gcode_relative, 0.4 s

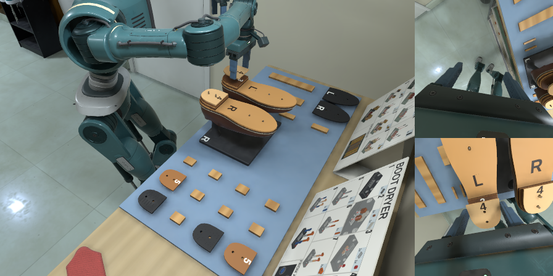R 444 -64 220, 0 0 -100, -56 -83 0, 70. L 378 230 279, 1 1 -100, 30 -95 0, 92. Base. Camera 348 -972 786, -1 72 -70, 100 1 0

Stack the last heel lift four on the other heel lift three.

T1 G91 G1 X0.0 Y1.2 Z-2.1 A0.0 B0.0 C0.0 S62.0
